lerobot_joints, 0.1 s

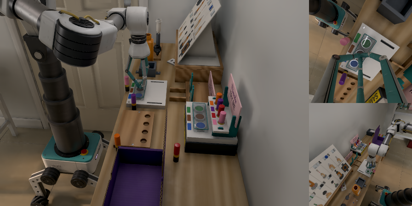R joints 79 39 -100 128 72 -82 90, 425 -69 888, 0 0 -100, 100 2 0, 0, tips 0 -6 199, 5 3 199, -5 2 199. Torso joints 417. Base. Camera 572 -964 1486, -8 79 -61, 99 10 1
{"j1.pos": 79.3, "j2.pos": 38.9, "j3.pos": -100.3, "j4.pos": 128.3, "j5.pos": 71.9, "j6.pos": -82.2, "j7.pos": 90.5, "grip.pos": 0, "thumb_x.pos": 0.0, "thumb_y.pos": -5.8, "thumb_z.pos": 199.4, "index_x.pos": 4.5, "index_y.pos": 3.0, "index_z.pos": 199.4, "middle_x.pos": -4.9, "middle_y.pos": 2.5, "middle_z.pos": 199.4, "t1.pos": 416.6, "forward.pos": 0.0, "left.pos": 0.0, "turn_left.pos": 0.0}

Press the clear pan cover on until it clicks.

{"j1.pos": 82.8, "j2.pos": 37.6, "j3.pos": -99.6, "j4.pos": 129.3, "j5.pos": 75.6, "j6.pos": -83.5, "j7.pos": 85.0, "grip.pos": 4, "thumb_x.pos": 0.0, "thumb_y.pos": 10.2, "thumb_z.pos": 192.4, "index_x.pos": -16.5, "index_y.pos": -9.1, "index_z.pos": 189.4, "middle_x.pos": 16.1, "middle_y.pos": -9.5, "middle_z.pos": 189.4, "t1.pos": 416.1, "forward.pos": 0.0, "left.pos": 0.0, "turn_left.pos": 0.0}
